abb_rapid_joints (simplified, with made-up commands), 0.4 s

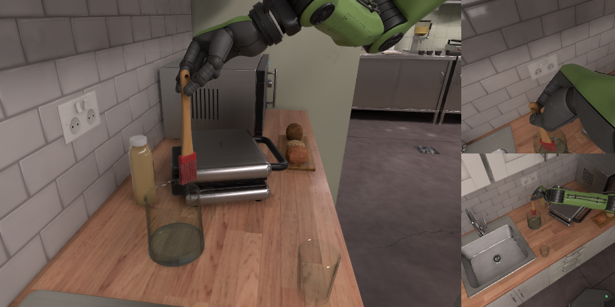R joints 8 44 98 -70 116, 561 -506 327, 71 -2 -71, -3 -100 0, 0, tips 15 38 124, 16 56 126, 6 45 63, -10 43 56. Torso joints 930. Camera 852 -114 429, -64 -65 -41, -71 70 0
MoveAbsJ [8.0,44.0,98.1,-70.3,115.7], v10, fine, tool0;
g_MoveTo 0.0;
Set_thumb [14.5,37.9,124.2];
Set_index [16.4,55.7,125.5];
Set_middle [6.3,44.8,62.9];
Set_ring [-10.2,43.0,55.9];
Set_torso [929.9];

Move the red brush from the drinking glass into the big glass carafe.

MoveAbsJ [12.1,44.3,90.4,-67.4,114.9], v100, fine, tool0;
g_MoveTo 0.1;
Set_thumb [17.3,48.8,121.1];
Set_index [18.0,45.0,121.8];
Set_middle [6.3,44.7,63.2];
Set_ring [-10.1,43.4,55.5];
